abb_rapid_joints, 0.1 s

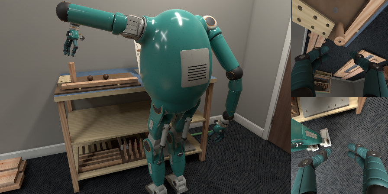R joints -33 17 -15 52 136 -15 -15, -99 -324 413, 30 13 -94, -24 -95 -21, 39, tips 0 -29 145, 12 28 147, -12 28 147. L joints 91 89 -81 94 89 -99 43, 422 496 1033, -12 32 -94, -94 -33 1, 55, tips 0 36 146, 12 -35 147, -12 -35 147. Torso joints 484. Base. Camera -954 673 1237, 82 -43 -37, -47 -88 -1
T_ROB_R: MoveAbsJ [-32.9,17.4,-14.6,51.7,136.2,-14.8,-14.6], vmax, fine, tool0;
T_ROB_R: g_MoveTo 39.5;
T_ROB_R: Set_thumb [0.0,-28.8,145.5];
T_ROB_R: Set_index [11.5,27.7,146.7];
T_ROB_R: Set_middle [-11.5,27.7,146.7];
T_ROB_L: MoveAbsJ [90.5,88.7,-81.4,94.1,89.5,-99.3,43.3], vmax, fine, tool0;
T_ROB_L: g_MoveTo 54.8;
T_ROB_L: Set_thumb [0.0,36.4,145.8];
T_ROB_L: Set_index [11.5,-35.4,146.7];
T_ROB_L: Set_middle [-11.5,-35.5,146.7];
Set_torso [484.3];
Set_base [0.0,0.0,0.0];

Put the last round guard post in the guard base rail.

T_ROB_R: g_MoveTo 39.7;
T_ROB_R: Set_thumb [0.0,-28.5,145.2];
T_ROB_R: Set_index [11.5,28.0,146.2];
T_ROB_R: Set_middle [-11.5,28.0,146.2];
T_ROB_L: Set_thumb [0.0,36.6,145.8];
T_ROB_L: Set_index [11.5,-35.3,146.8];
T_ROB_L: Set_middle [-11.5,-35.4,146.8];
